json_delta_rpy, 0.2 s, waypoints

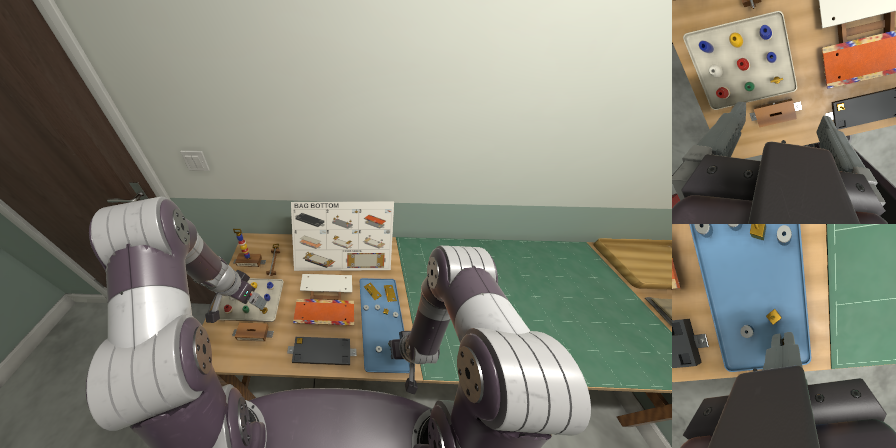R 319 -192 61, 31 1 -95, 6 -100 1, 3. L 411 289 192, 23 -11 -97, -40 -92 0, 94. Base. Camera 25 2 886, 72 2 -69, 3 -100 0

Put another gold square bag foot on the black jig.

{"right": {"position": {"x": -2.2, "y": 43.9, "z": 14.3}, "rotation": {"roll": 0.0, "pitch": 0.3, "yaw": 6.7}, "grip": 0.00}, "left": {"position": {"x": -0.1, "y": 0.3, "z": 0.0}}, "base": {"forward": 0.1, "left": 0.0, "turn_left": 0.0}}
